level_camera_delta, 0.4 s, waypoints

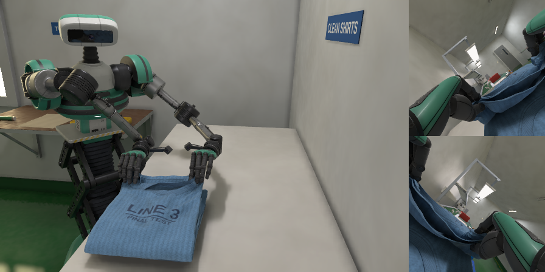R -234 477 931, -7 65 -76, 1 -76 -65, 4, tips 12 31 125, 21 50 125, 4 52 128, -13 48 122, -28 49 109. L -33 463 915, -20 64 -74, 23 77 60, 0, tips 19 -37 124, 22 -52 126, 3 -46 125, -12 -47 122, -28 -49 109. Base. Camera 589, 0 32 95, 100 0 0

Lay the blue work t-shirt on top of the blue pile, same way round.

R501513520497501501496t505522493i499488495m501491496r500499499l500500500 L502518520497500501500t501465482i496524489m503509495r500500500l500499500 B500500500
